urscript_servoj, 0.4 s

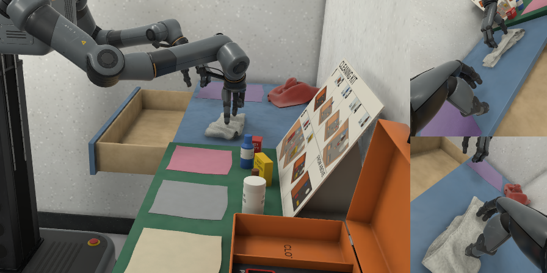R joints 50 15 -30 63 66 -77 -52, 647 -18 848, -1 -2 -100, 10 99 -2, 72, tips 17 2 124, 28 91 124, 6 91 125, -13 41 67. L joints -4 45 -13 127 39 -57 7, 517 232 879, 15 -8 -99, -87 46 -17, 45, tips 17 -16 124, 26 -78 124, 6 -78 124, -13 -41 67. Torso joints 653. Base. Camera 683 -1485 1336, -7 93 -36, 100 9 3
servoj([0.8793, 0.2630, -0.5189, 1.1018, 1.1467, -1.3516, -0.9079]) # right
rq_move(63) # right
set_thumb([0.017, 0.002, 0.124]) # right
set_index([0.028, 0.091, 0.124]) # right
set_middle([0.006, 0.091, 0.125]) # right
set_ring([-0.013, 0.041, 0.067]) # right
servoj([-0.0740, 0.7902, -0.2231, 2.2147, 0.6808, -0.9996, 0.1164]) # left
rq_move(136) # left
set_thumb([0.017, -0.016, 0.124]) # left
set_index([0.026, -0.078, 0.124]) # left
set_middle([0.006, -0.078, 0.124]) # left
set_ring([-0.013, -0.041, 0.067]) # left
set_torso([0.653])
set_base([0.000, 0.000, 0.0000])

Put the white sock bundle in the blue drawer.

servoj([0.8962, 0.2183, -0.5440, 0.9799, 1.1476, -1.2914, -0.9898]) # right
set_thumb([0.016, 0.002, 0.124]) # right
set_index([0.027, 0.091, 0.125]) # right
set_ring([-0.013, 0.041, 0.066]) # right
servoj([-0.0715, 0.7900, -0.2236, 2.2111, 0.6838, -0.9989, 0.1149]) # left
rq_move(135) # left
set_index([0.026, -0.078, 0.125]) # left
set_base([0.000, 0.000, -0.0001])
